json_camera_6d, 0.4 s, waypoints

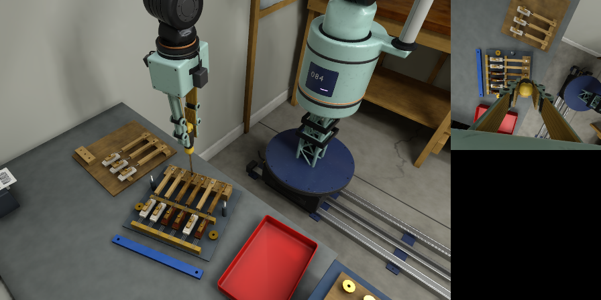R -100 -45 822, -1 70 72, 46 -63 62, 31. Base. Camera 785, 1 -70 -72
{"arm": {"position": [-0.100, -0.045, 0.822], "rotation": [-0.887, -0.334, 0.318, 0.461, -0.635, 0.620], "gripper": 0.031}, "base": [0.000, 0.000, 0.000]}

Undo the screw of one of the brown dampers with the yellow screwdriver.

{"arm": {"position": [-0.102, -0.043, 0.823], "rotation": [-0.984, 0.119, -0.131, -0.177, -0.710, 0.682], "gripper": 0.022}, "base": [0.000, 0.001, 0.000]}
